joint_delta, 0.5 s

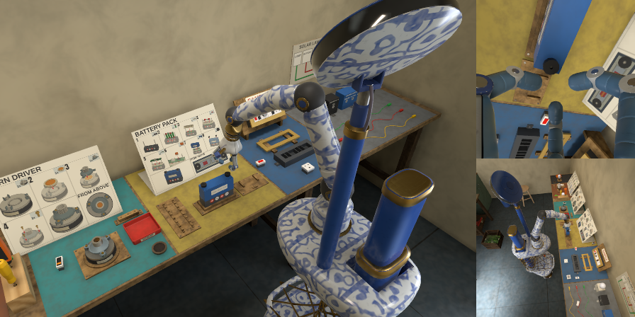R joints -25 19 -5 109 3 44 28, 491 166 182, 15 6 -99, 98 -16 14, 34, tips 0 -25 133, 22 12 133, -22 13 132. Torso joints 530. Base. Camera -491 800 1138, 64 -45 -62, -57 -82 0

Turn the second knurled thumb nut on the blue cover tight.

R522350531646479303306499t500500500i500500500m499500499 B500500500
